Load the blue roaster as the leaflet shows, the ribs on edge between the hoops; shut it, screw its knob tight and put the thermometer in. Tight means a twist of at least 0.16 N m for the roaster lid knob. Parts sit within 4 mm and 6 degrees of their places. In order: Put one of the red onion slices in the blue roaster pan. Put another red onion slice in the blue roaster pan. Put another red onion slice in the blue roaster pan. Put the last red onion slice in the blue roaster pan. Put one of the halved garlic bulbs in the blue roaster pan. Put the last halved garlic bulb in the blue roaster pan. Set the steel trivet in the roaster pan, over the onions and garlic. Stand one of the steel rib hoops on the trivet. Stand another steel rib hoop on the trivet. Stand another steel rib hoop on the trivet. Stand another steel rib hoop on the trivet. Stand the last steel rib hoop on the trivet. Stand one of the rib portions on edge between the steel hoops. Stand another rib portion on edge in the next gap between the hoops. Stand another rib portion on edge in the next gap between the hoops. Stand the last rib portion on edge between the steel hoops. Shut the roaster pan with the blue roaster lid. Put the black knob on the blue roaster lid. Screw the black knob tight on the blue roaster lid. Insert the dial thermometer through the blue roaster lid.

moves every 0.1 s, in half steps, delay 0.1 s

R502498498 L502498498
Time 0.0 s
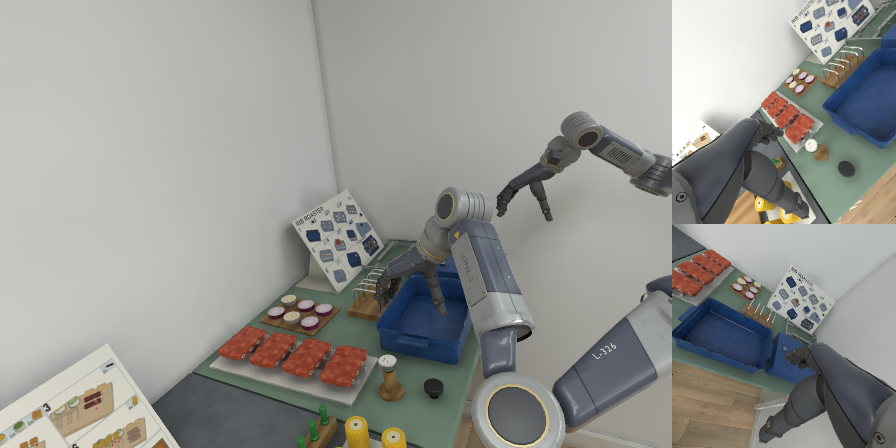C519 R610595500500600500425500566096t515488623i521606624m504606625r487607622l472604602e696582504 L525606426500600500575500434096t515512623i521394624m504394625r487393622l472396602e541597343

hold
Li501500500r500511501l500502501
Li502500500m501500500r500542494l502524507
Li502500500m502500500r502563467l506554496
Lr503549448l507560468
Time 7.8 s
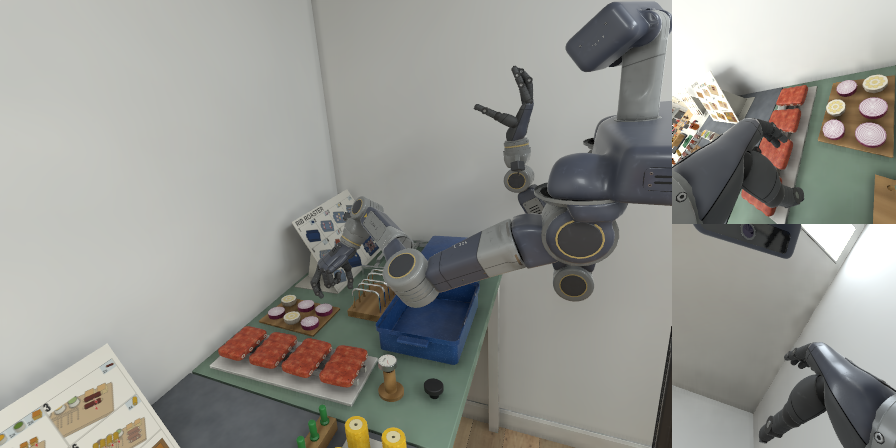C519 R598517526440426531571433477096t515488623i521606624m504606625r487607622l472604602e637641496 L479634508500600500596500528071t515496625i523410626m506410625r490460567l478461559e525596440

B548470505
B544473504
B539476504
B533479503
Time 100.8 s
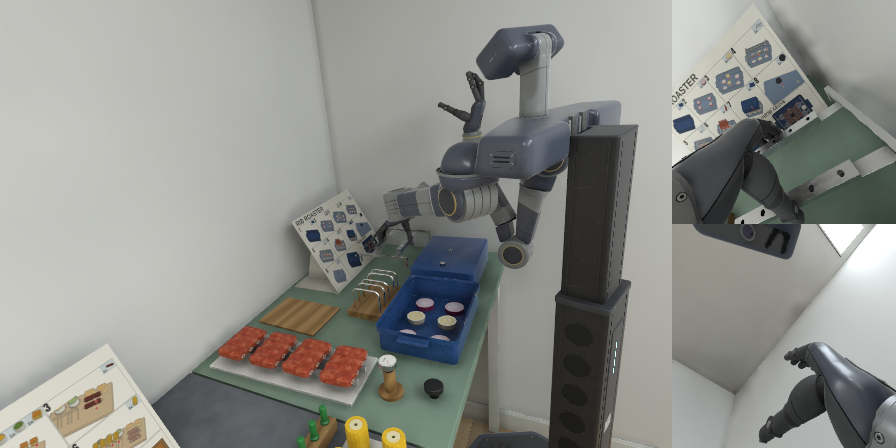C519 R590517576446426540567433467096t515488623i521606624m504606625r487607622l472604602e624641541 L540650620493600504588508454096t507517620i521399624m502398625r484398621l466382592e535587534

L498452478
L500456466
L497466449
L499476432e449496469
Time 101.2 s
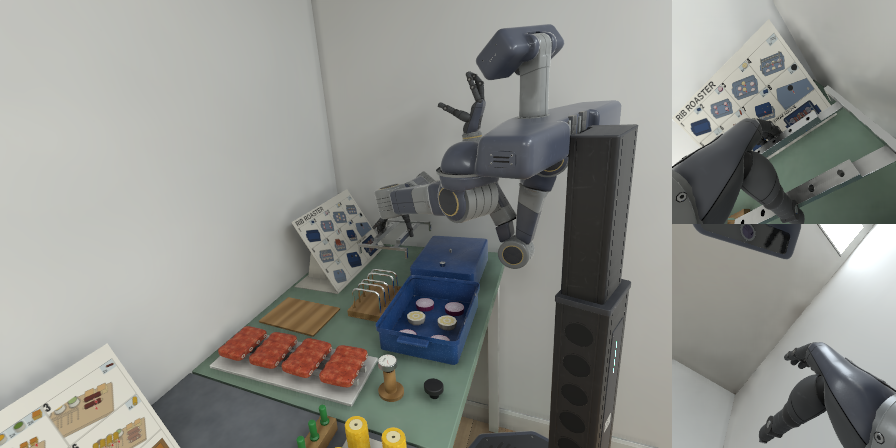C519 R590517577446426540567433467096t515488623i521606624m504606625r487607622l472604602e624641541 L539640615493600504588508454096t507517620i521399624m502398625r484398621l466382592e527585530

L499484415e444502460
L498488405e441504452
L496492399e443504448
L497492397
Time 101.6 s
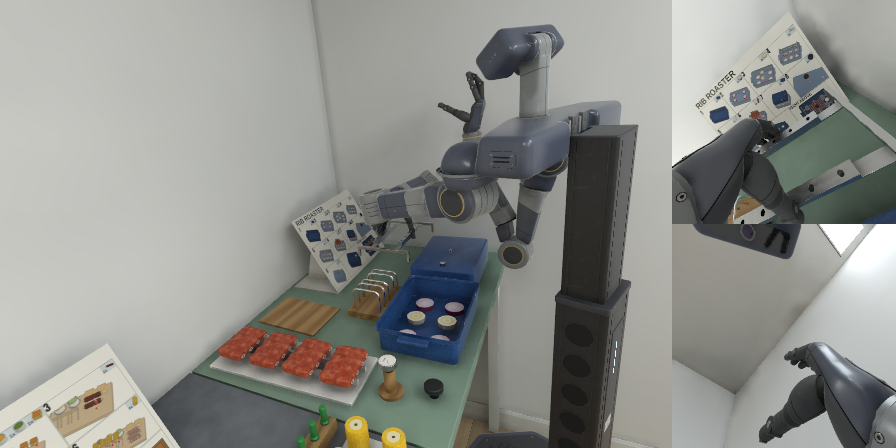C519 R590517576445426540567433467096t515488623i521606624m504606625r487607622l472604602e624641541 L539637596493600505588509454096t507517620i521399624m502398625r484398621l466382592e514585520

L499492395
L499490395
L499490397e463506446
L498490401e467498448
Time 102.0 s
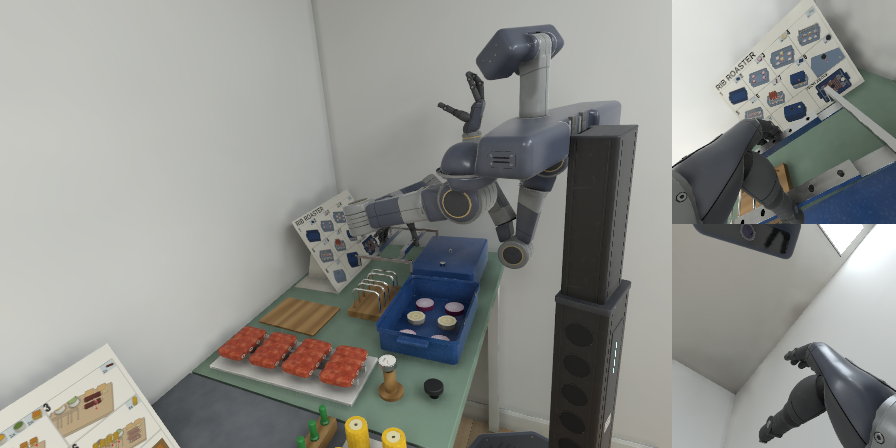C519 R590517576445426539567433467096t515488623i521606624m504606625r487607622l472604602e623641541 L538635573493600505588508454096t507517620i521399624m502398625r484398621l466382592e504588507

L499490413e470478459
L499492428e475456471
L500496446498498500500e482454482
L502496464e489462491
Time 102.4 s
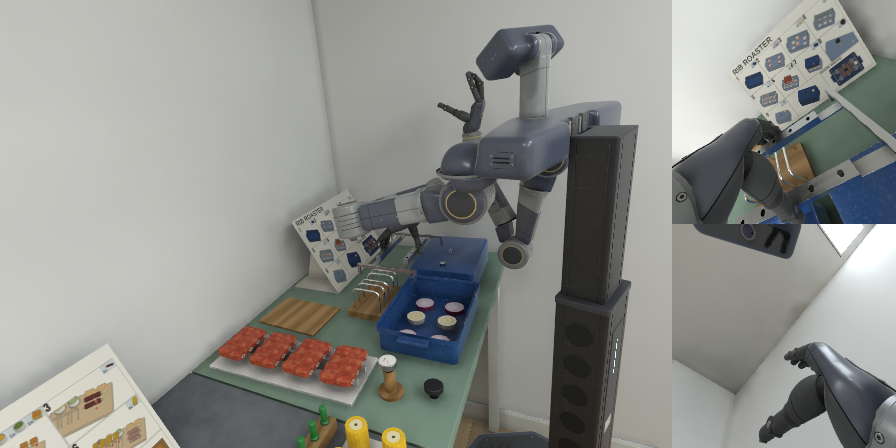C519 R590517576445426539567433467096t515488623i521606624m504606625r487607622l472604602e624641541 L537634555493600504588508454096t507517620i521399624m502398625r484398621l466382592e498581500

L502496482e496476498
L503498494e498490500
L502498498498500500500
hold
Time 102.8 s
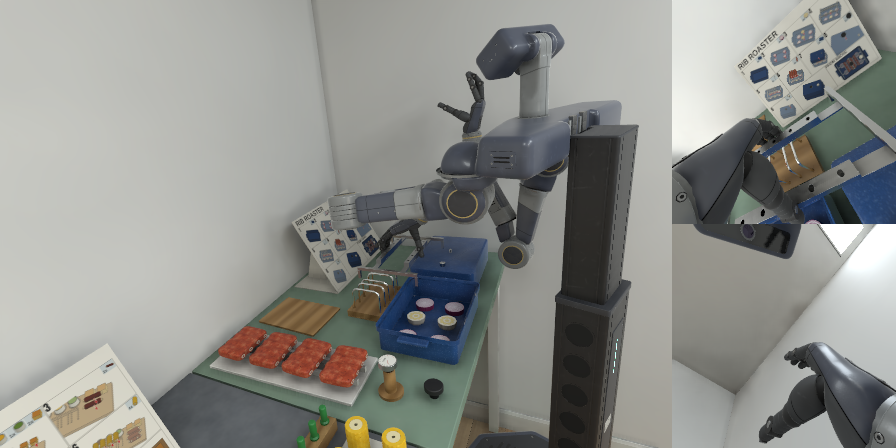C519 R590517576445426540567433467096t515488623i521606624m504606625r487607622l472604602e624641541 L537634552493600504589508454096t507517620i521399624m502398625r484398621l466382592e498578499

hold
B494504500
B482511500
B470518499
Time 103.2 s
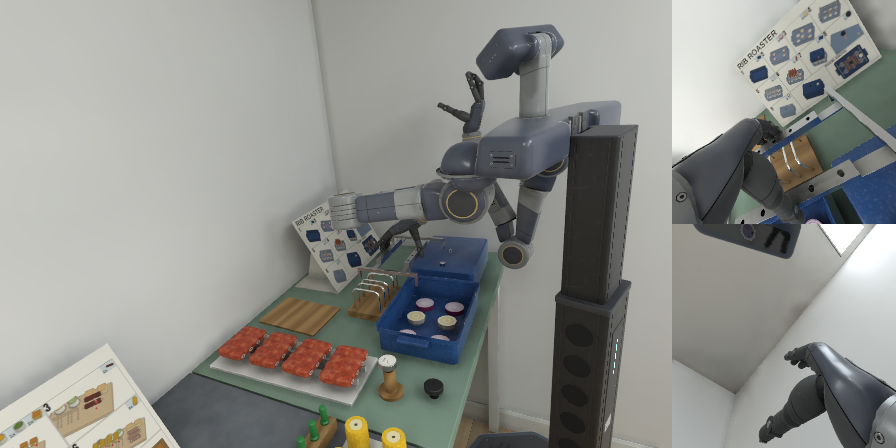C519 R590518576445426540567433467096t515488623i521606624m504606625r487607622l472604602e624641537 L537634551493600503589507454096t507517620i521399624m502398625r484398621l466382592e499578495

B460523499
B453527499
B450529499
B451529499
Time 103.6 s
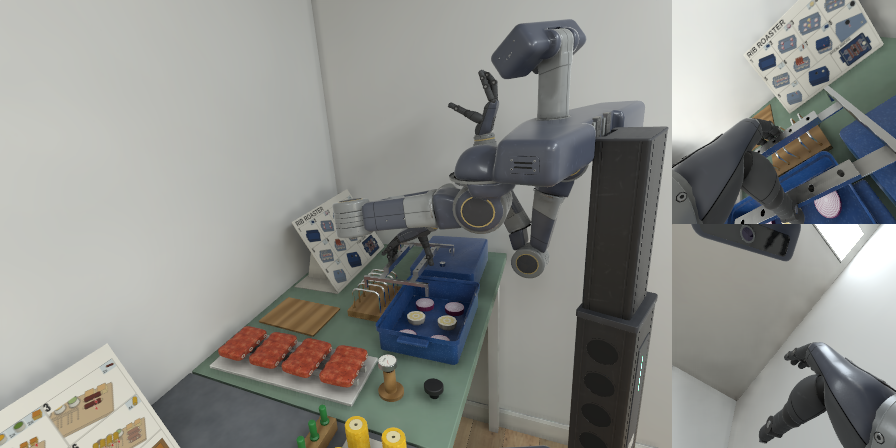C519 R596517552446426539567433466096t515488623i521606624m504606625r487607622l472604602e630641514 L542634528493600504588508454096t507517620i521399624m502398625r484398621l466382592e504578473

B456526499
B463522499
B473516500
B485509500
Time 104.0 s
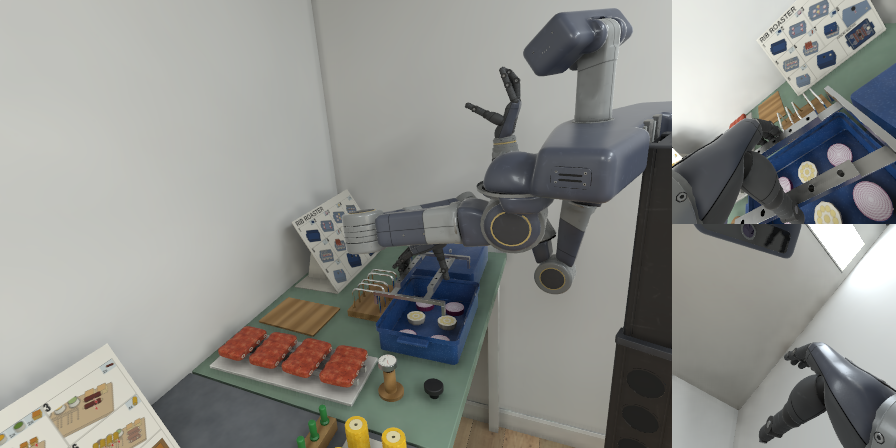C519 R599517531446426540566433466096t515488623i521606624m504606625r487607622l472604602e633641495 L546634507493600504588508454096t507517620i521399624m502398625r484398621l466382592e507578454

hold
hold
hold
hold
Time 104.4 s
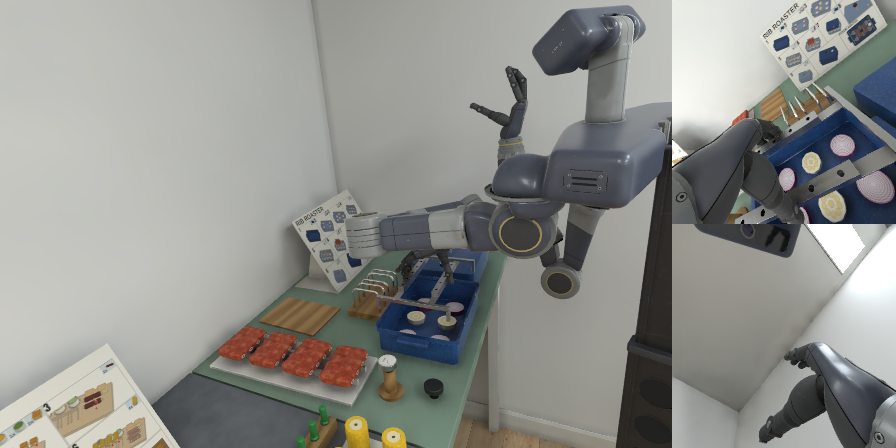C519 R600518530446426540566433467096t515488623i521606624m504606625r487607622l472604602e634641494 L547634506493600503588508454096t507517620i521399624m502398625r484398621l466382592e508578453

hold
hold
hold
hold
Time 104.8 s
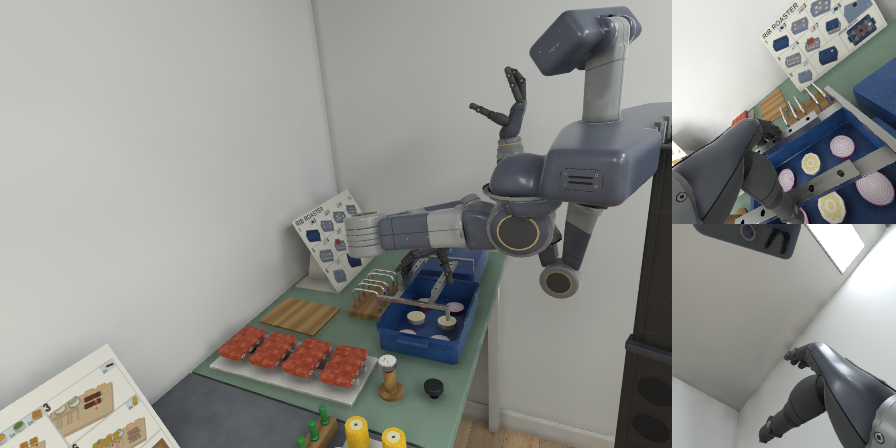C519 R600517529446426540566433466096t515488623i521606624m504606625r487607622l472604602e634641494 L547634505493600504588508454096t507517620i521399624m502398625r484398621l466382592e508578453

hold
hold
L504508496
L506522497
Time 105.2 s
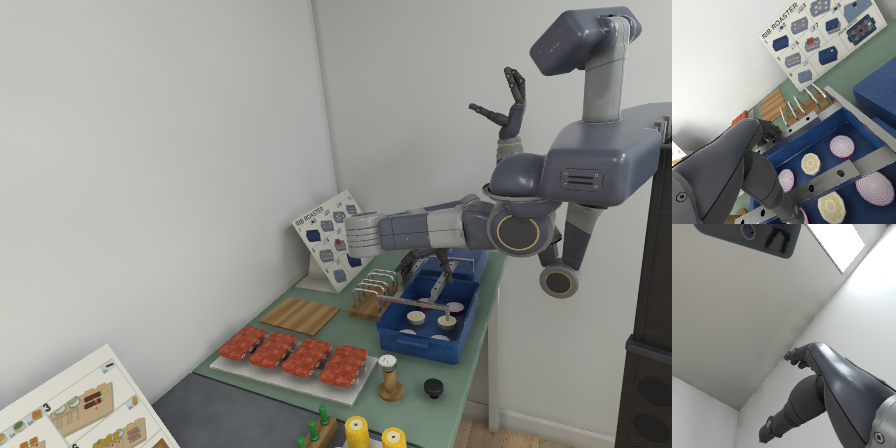C519 R600517530446426540566433466096t515488623i521606624m504606625r487607622l472604602e634641494 L547634506493600503588508454096t507517620i521399624m502398625r484398621l466382592e508578453

L504532498
L504534498
L504528500
L502518498e502502502
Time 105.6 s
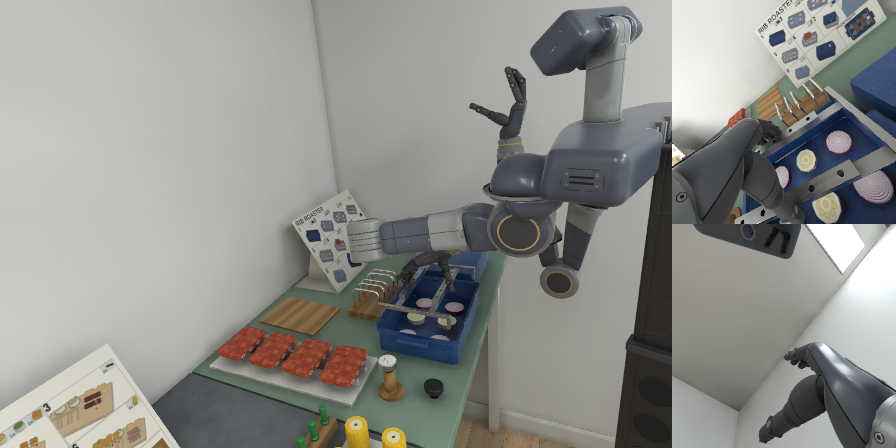C519 R600517529446426540566433466096t515488623i521606624m504606625r487607622l472604602e634641494 L548642505493600503588508454096t507517620i521399624m502398625r484398621l466382592e509583453

L502508498
hold
hold
hold
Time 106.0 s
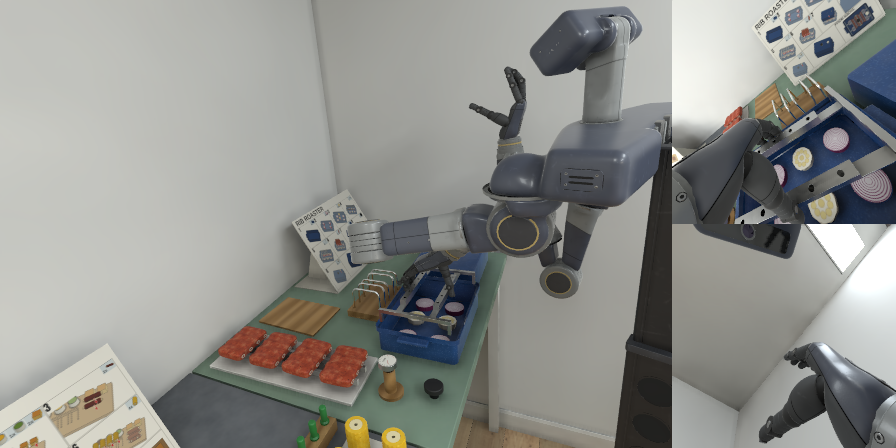C519 R600517529446426540566433466096t515488623i521606624m504606625r487607622l472604602e634641494 L548644506493600503588508454096t507517620i521399624m502398625r484398621l466382592e509582454

L500500500500498500500
L502508502500494500500
L502520502
L502530500
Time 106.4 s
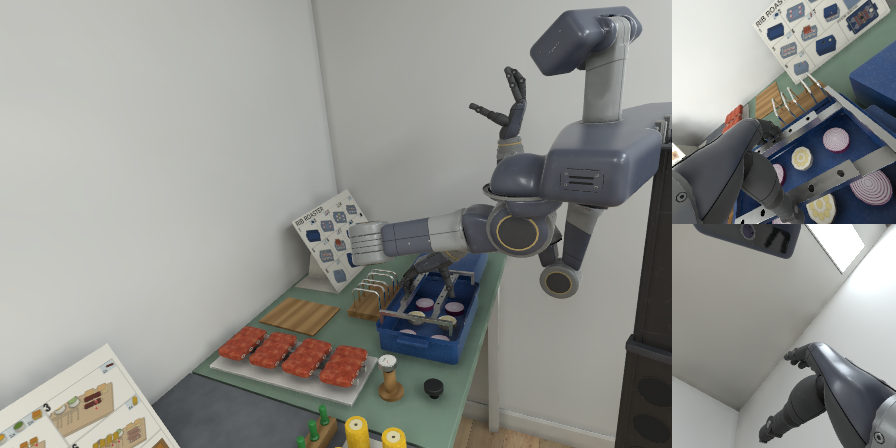C519 R600517529446426540566433466096t515488623i521606624m504606625r487607622l472604602e634641494 L548647506493600503590508456096t507517620i521399624m502398625r484398621l466382592e510585454

L502536498
L502538498
L502540498e506514503
L502540498e506514503
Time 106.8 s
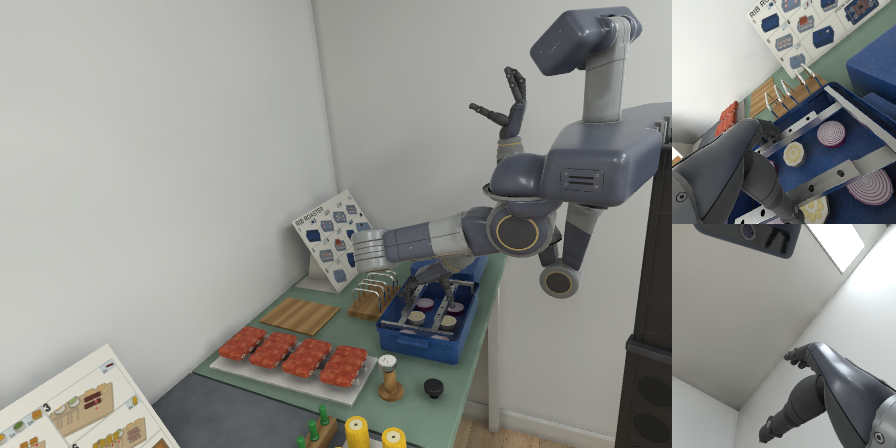C519 R600517529446426540566433466096t515488623i521606624m504606625r487607622l472604602e634641494 L548656506493600503590508456096t507517620i521399624m502398625r484398621l466382592e511589455

L502532498e506514501
L502526498e504512500
L502518498e504510500
L502512498e502506500
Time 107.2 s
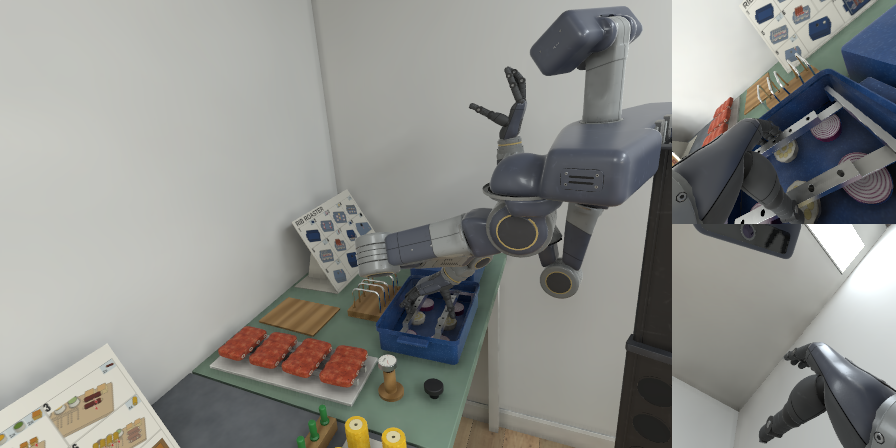C519 R600517529446426540566433466096t515488623i521606624m504606625r487607622l472604602e634641494 L548663506493600503590508456096t507517620i521399624m502398625r484398621l466382592e512592455

L502504498e502502500
hold
hold
hold
L500500498t501480505i500508501m500508500r501509501
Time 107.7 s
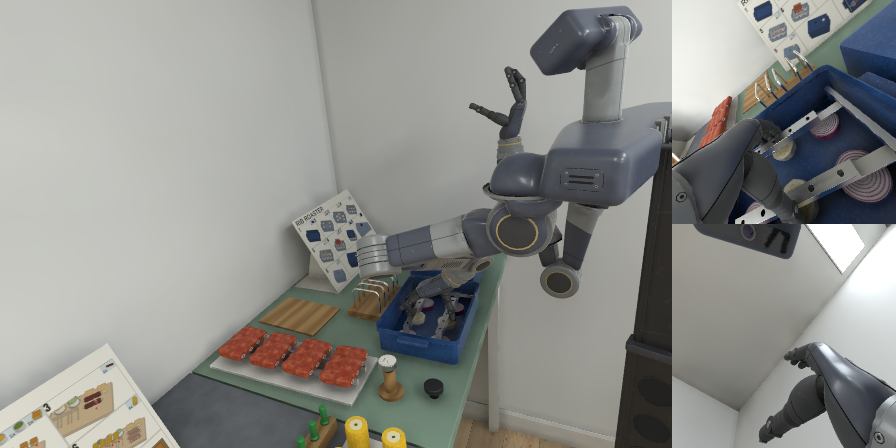C519 R600517529446426540566433466096t515488623i521606624m504606625r487607622l472604602e634641494 L548664506493600503590508456096t507517620i521399624m502398625r484398621l466382592e512592455

Lt499500500i500500501m500501500r500500501
Lt500501499i500499500m500499500r500498500l500499499
L500498500t499502498i500498500m500498500r500498500l499497497
Lt500502498i500497500m500496500r500497500l499496496
L502498498502500500500t501505497i500491498m500490497r500491497l500496496
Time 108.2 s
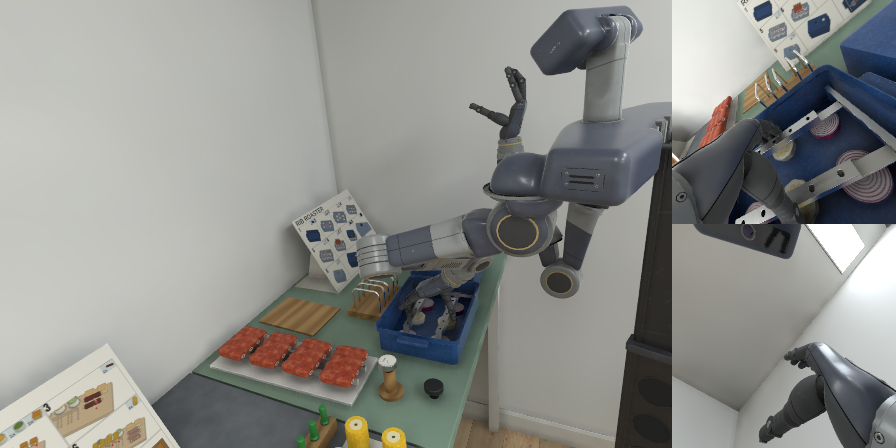C519 R600517529446426540566433466096t515488623i521606624m504606625r487607622l472604602e634641494 L548664506493600503590508456096t507520618i521396623m502396624r484395621l465380590e512592454

Lt505511494i500483490m501486492r502484491l502496496
L502500498t506515490i500482487m502479486r503482488l503497497
Li500484486m502485489r502483487l503498498
Lm501489491r501489491l502499498
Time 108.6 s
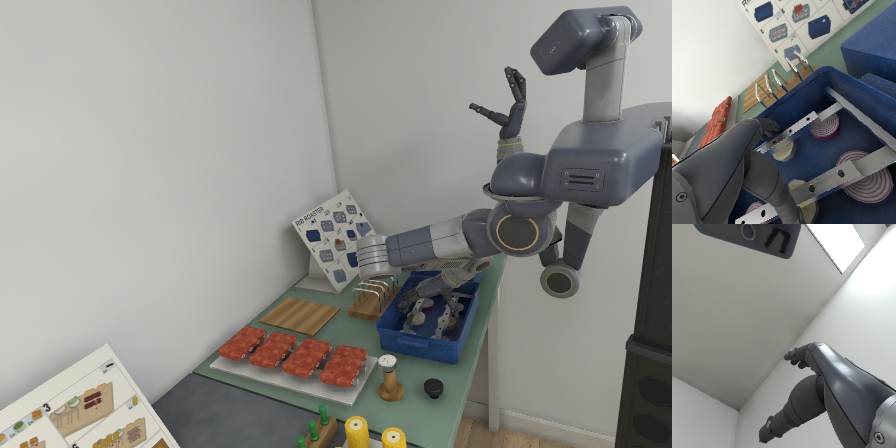C519 R600517529446426540566433466096t515488623i521606624m504606625r487607622l472604602e634641494 L548664506493600504590508456096t513534610i521377613m503377614r487377611l467376585e512593454

Lt504501498m501496496
Lt502500498l501499499
Lt500500499
Lt499500499
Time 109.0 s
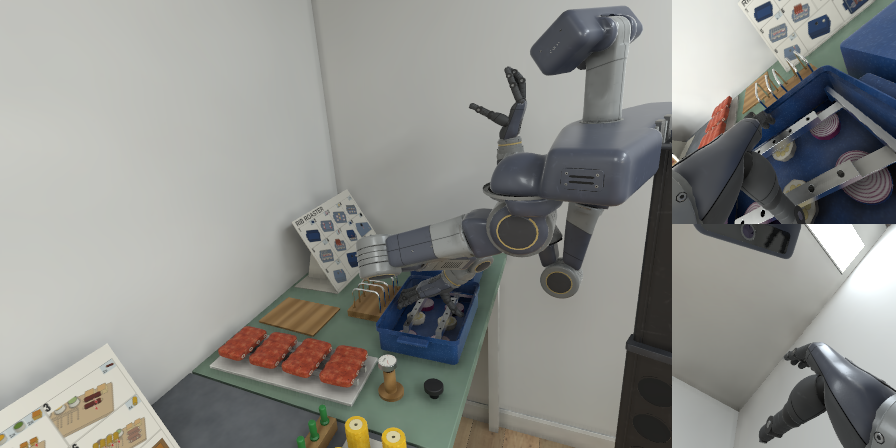C519 R600517529446426540566433466096t515488623i521606624m504606625r487607622l472604602e634641494 L548664506493600504590508456096t516537607i521370607m504370608r487369604l470376585e512593454

hold
hold
hold
L502496498
hold
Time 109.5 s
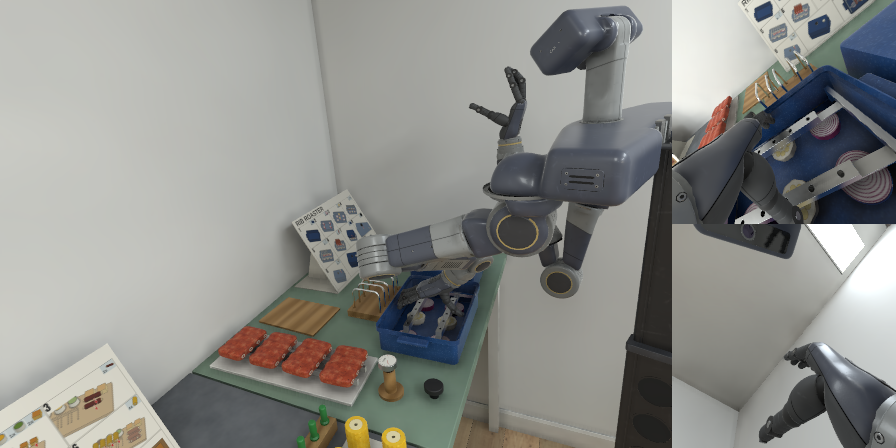C519 R600517529446426540566433466096t515488623i521606624m504606625r487607622l472604602e634641494 L548664506493600504590508456096t515536606i521370607m504370608r487369604l469375584e512592454

hold
L500486500
L500468500
L502456498e494476503
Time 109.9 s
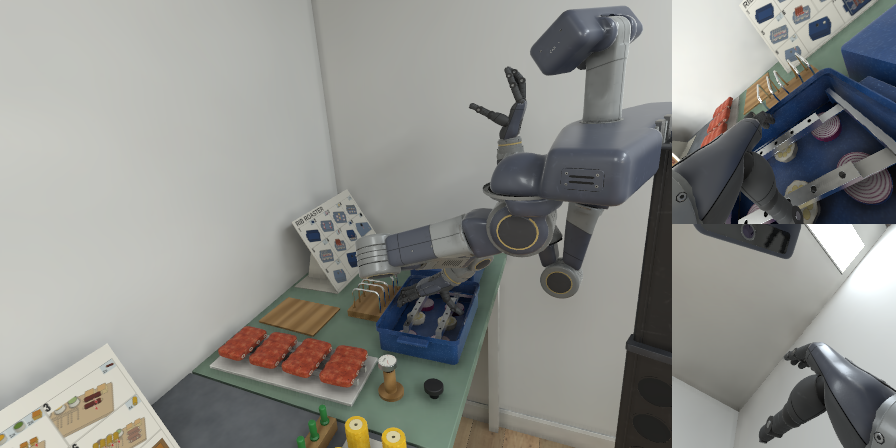C519 R600517529446426540566433466096t515488623i521606624m504606625r487607622l472604602e634641494 L548661506493600504589508456096t515536606i521370607m504370608r487369604l469375584e511591454

L502452496
L502450498
L500452500
L502458498
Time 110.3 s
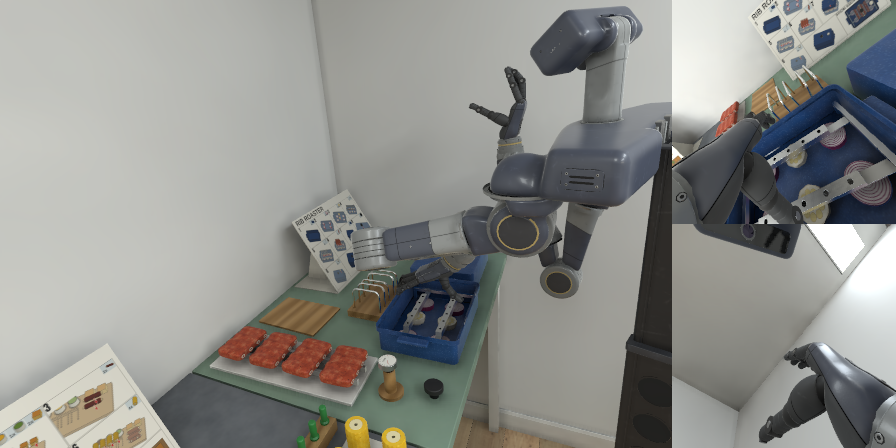C519 R600517529446426540566433466096t515488623i521606624m504606625r487607622l472604602e634641494 L548650506493600504589508456096t515536606i521370607m504370608r487369604l469375584e510586454

L500462498e496478502
L500472498
L502486500
hold
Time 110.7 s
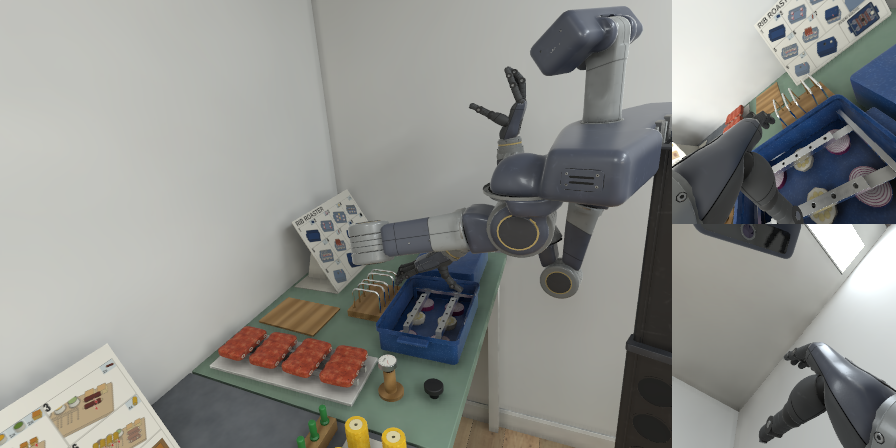C519 R600517529446426540566433466096t515488623i521606624m504606625r487607622l472604602e634641494 L548644506493600504590508456096t515536606i521370607m504370608r487369604l469375584e509583454

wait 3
L502500498
L502502498
hold
hold
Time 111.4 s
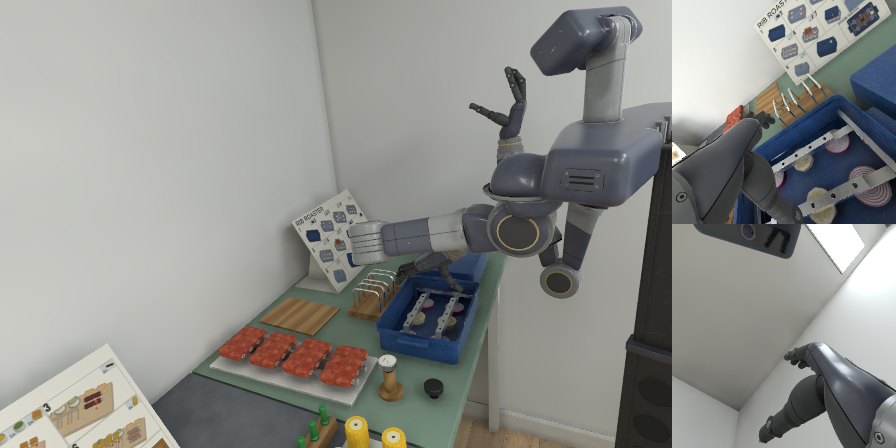C519 R600517529446426540566433466096t515488623i521606624m504606625r487607622l472604602e634641494 L548644506493600504590508456096t515536606i521370607m504370608r487369604l469375584e509583454

hold
Lt500499501i501501502
Lt500495505i501506507m500503503r500509505l500501502
Lt502488511i502514513m501510510r500542511l500517514
Lt501482513i502520514m502514512r501580489l505559519
Lt501482511i502518510m502515511r502575464l509580490
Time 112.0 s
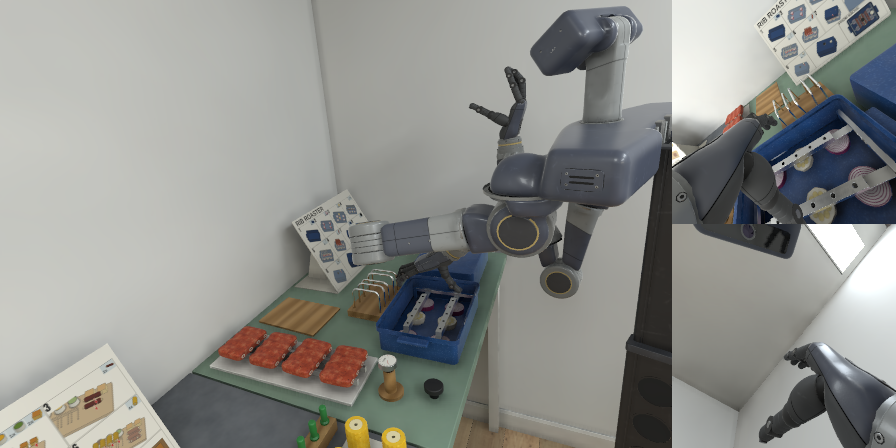C519 R600517529446426540566433466096t515488623i521606624m504606625r487607622l472604602e634641494 L548644506493600504590508456096t516528614i522379617m505376615r486399615l470387595e509583454

Lt501488506i501511505m501515508r505542456l508561460
Lt501494503r502511474
Lt498498501l501503483
Lr501500495l501501496
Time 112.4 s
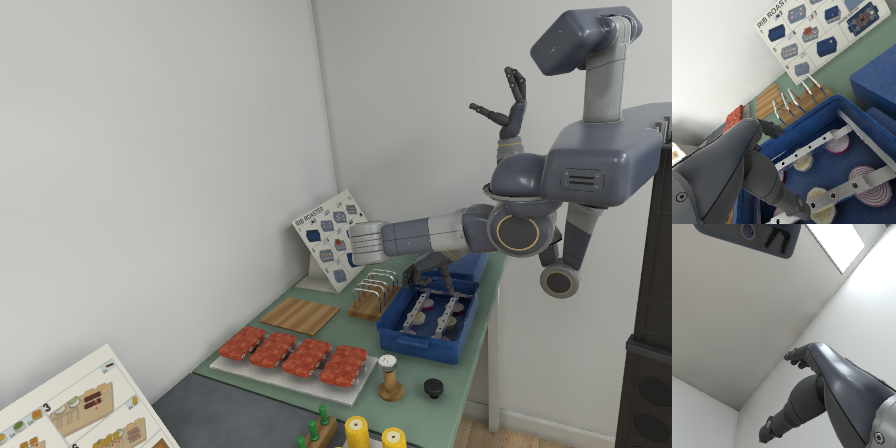C519 R600517529446426540566433466096t515488623i521606624m504606625r487607622l472604602e634641494 L548644506493600504590508456096t517513623i524394624m506393625r490460570l478461563e509583454

Ll501500498
L498498502500504500500t500491501i500513501m500509500l501500497
L489498505498510500500t500486501i500516501m500513500
L477498508498518500500t500486501i500513500m500513500
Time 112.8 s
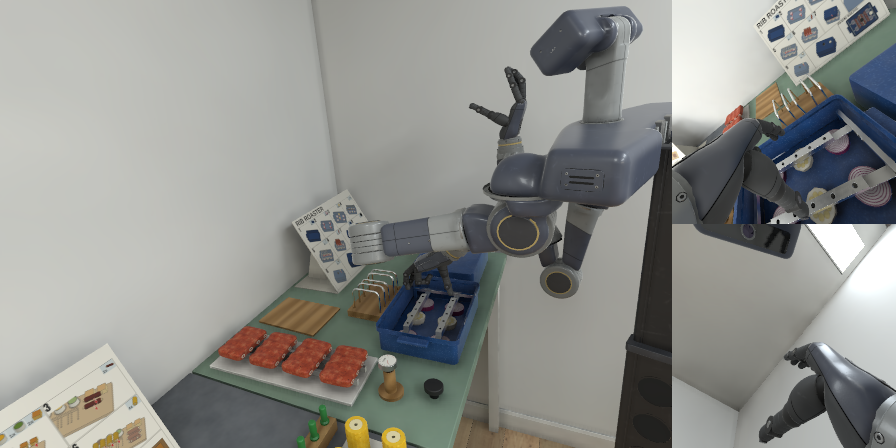C519 R600517529446426540566433466096t515488623i521606624m504606625r487607622l472604602e634641494 L547644507493600504588508454093t515509623i524403625m506399625r491460567l479461560e508582453

L467498513500526500500i500512500m500513500
L460496516500532500500i500513500m500512500
L456494518498534500500t500497498i500513500m500512500e476456443
L454496519498536500500t500490499i500512500m500512500
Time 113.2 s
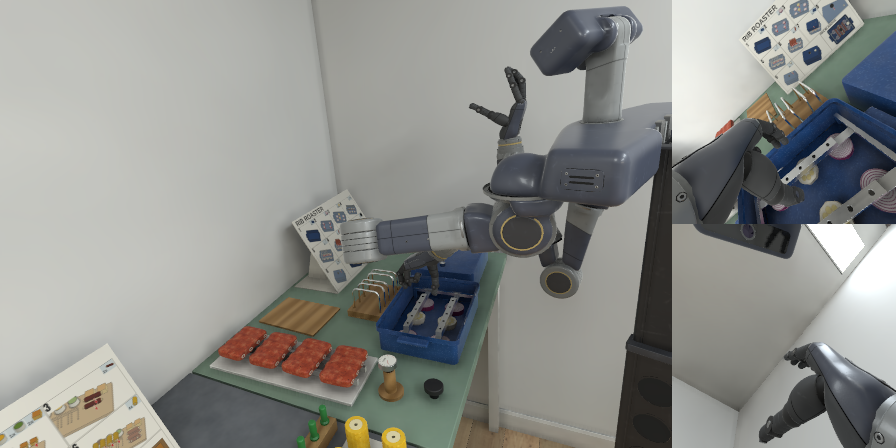C519 R600517529446426540566433466096t515488623i521606624m504606625r487607622l472604602e633641494 L539644510494600504577507436064t515496624i524420625m506416625r491460566l479461560e503575442

L456496522498538498500t500488500i500512500m500512500
L456494522498536498500t500488500i500512500m500512500
L454496519498536498500t500489500i500505500m500512500e494464457
L454496519500538498500t500489500i500505500m500505500e496458461
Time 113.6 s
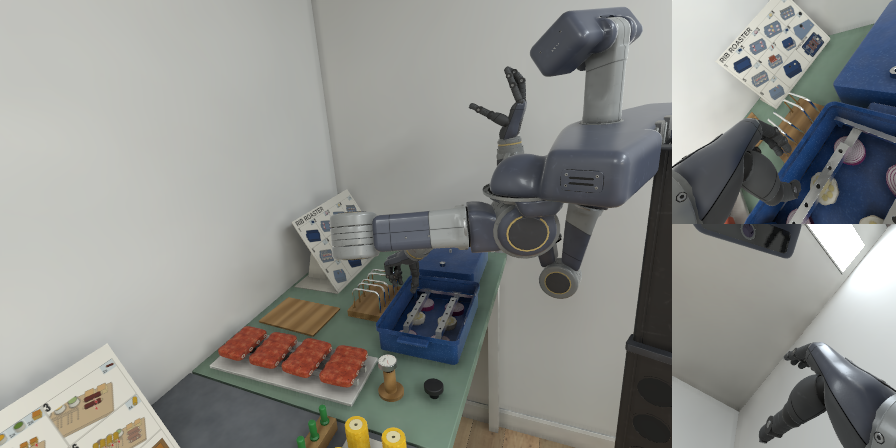C519 R600517529446426540566433466096t515488623i521606624m504606625r487607622l472604602e633641494 L529643515496600503556504417035t515483624i524435625m506431625r491460566l479461560e500567430

L456496520500538498500t500490500m500505500
L456496520498536500500t500493500i500501500m501500500
L454496521498536500500t501492498i499506498m500507498r499500499l500499499
L458496522498536498500t500498500i500501500m500501500l500499500
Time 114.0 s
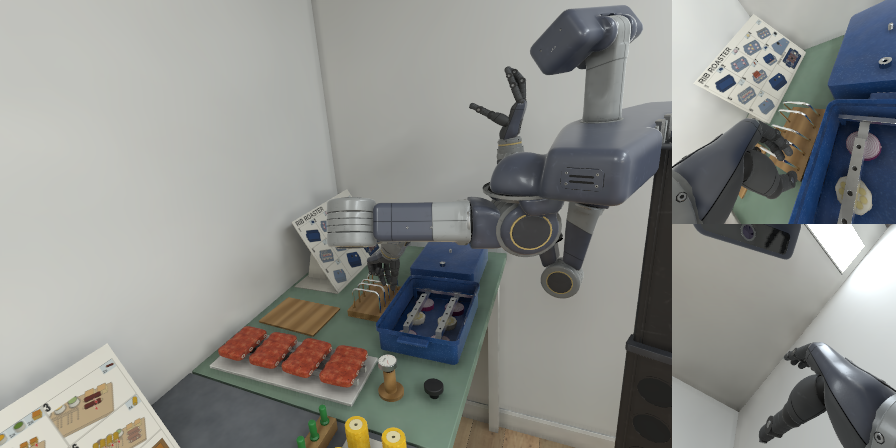C519 R600517529446426540566433466096t515488623i521606624m504606625r487607622l472604602e634641494 L518643520498600502530502405020t515472624i524438625m507437625r491460566l479461560e501558427

L462494518500532498500t500493498i500503499m500503499r500500499
L462494518500530500500t502481494i499508498m499508497r500500497l500500498
L462496518500532500500t500499500i500500501m500501500r500500501l500501500e491554489
L462496518498534500500t501493498i499503499m500503499r500500499l500500499e488592481
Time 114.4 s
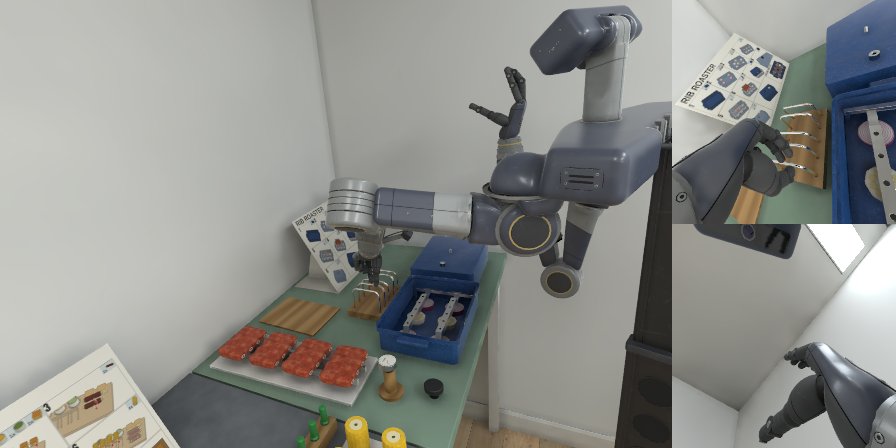C519 R600517529446426540566433466096t515488623i521606624m504606625r487607622l472604602e634641494 L508642524499600501506501400000t516458620i523445623m506444623r490460564l479461558e501558428

Re498500502 L464496514498532500500t499510504i501494502m501494503r500500502l500500501e494582495
L469498513498528500500t499507503i501495501m500495502e501556512
Re496502502 L479506512500522500500e502540516
L489514507500514500500e503528512
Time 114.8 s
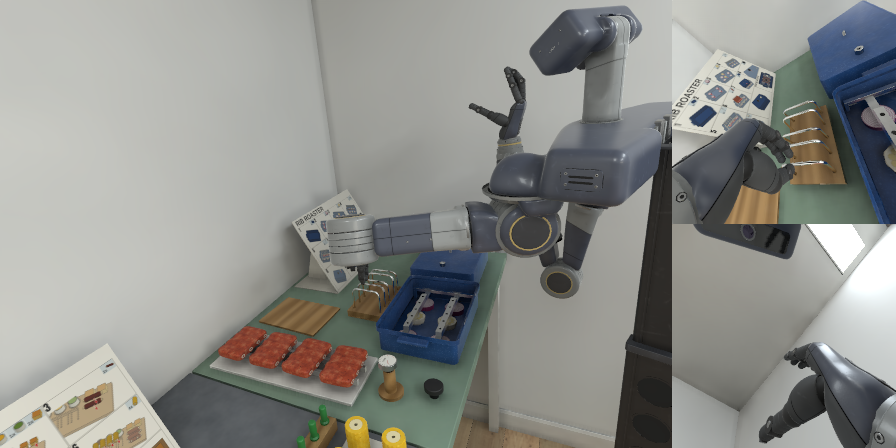C519 R600517529446426540566433466096t515488623i521606624m504606625r487607622l472604602e634641494 L500642528500600500484500401012t515466624i524439625m506439625r490460566l478461559e500572428

L498512502e501520508
Re500498500 Le502506504
hold
hold
